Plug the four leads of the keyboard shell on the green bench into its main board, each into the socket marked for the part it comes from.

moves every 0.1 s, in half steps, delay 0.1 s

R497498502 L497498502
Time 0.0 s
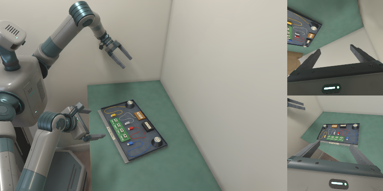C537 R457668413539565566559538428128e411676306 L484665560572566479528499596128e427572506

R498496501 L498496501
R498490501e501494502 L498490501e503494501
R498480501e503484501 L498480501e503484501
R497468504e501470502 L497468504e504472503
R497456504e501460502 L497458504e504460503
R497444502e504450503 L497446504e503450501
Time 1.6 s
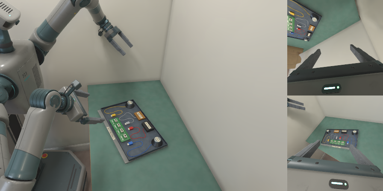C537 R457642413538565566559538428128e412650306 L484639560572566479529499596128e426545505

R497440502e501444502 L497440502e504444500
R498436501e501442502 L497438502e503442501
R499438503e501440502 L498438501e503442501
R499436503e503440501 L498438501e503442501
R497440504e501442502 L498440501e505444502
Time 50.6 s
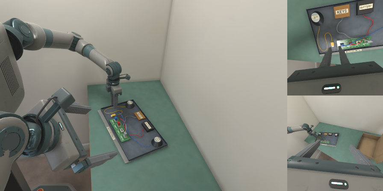C537 R479597338539565566559538428128e432606230 L469704487497600499548500412029e402622536

L503536521473500547500
L500548516473500547500
L497556511473500547500
L494560506476500543500
L491558500479500539500
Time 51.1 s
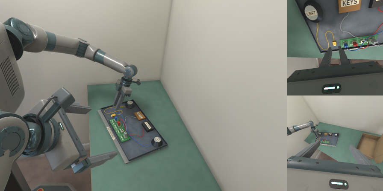C537 R479597338539565566559538428128e432606230 L470712492463591479548500412029e416631525

L492542498485500527500
L494524497493500516500
hold
hold
hold
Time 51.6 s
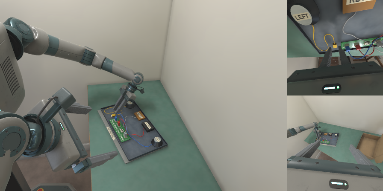C537 R479597338538565566559538428128e432606230 L469719492450582472549500413029e422635519

hold
hold
hold
hold
hold
L497498499
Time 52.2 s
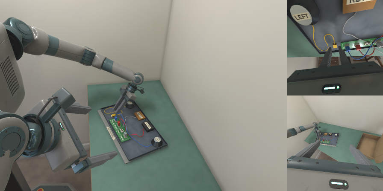C537 R479597338538565566559538428128e432606230 L469719492450582472548500413029e423635519

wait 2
L493516495
L486534492
L483542491
L486538492
hold
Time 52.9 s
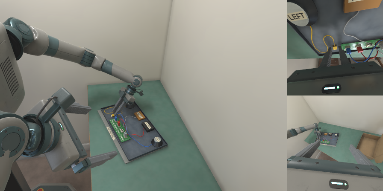C537 R479597338538565566559538428128e432606230 L467724491450582472549500413029e422637518

hold
hold
L497500499
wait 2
L497498499500500500471
hold
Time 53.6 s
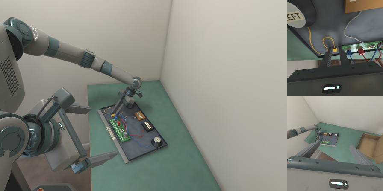C537 R479597338539565566559538428128e432606230 L467726490450582472549500413029e422639517

hold
hold
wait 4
L509478504504500491500
L519456510508500482500
L529430511516500471500e467450553
